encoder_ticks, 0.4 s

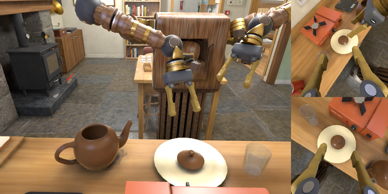R joints 116 32 63 123 64 57 81, 481 -74 169, 54 19 -82, 34 -94 0, 70. L joints 137 44 53 136 69 36 63, 428 83 251, 52 -48 -71, -67 -74 0, 70. Torso joints 470. Camera 1020 -188 481, -89 -1 -45, -2 100 1
3366,2412,2763,3445,2772,2699,2974,70,3605,2552,2648,3593,2829,2455,2762,70,470

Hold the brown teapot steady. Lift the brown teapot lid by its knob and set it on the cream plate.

done
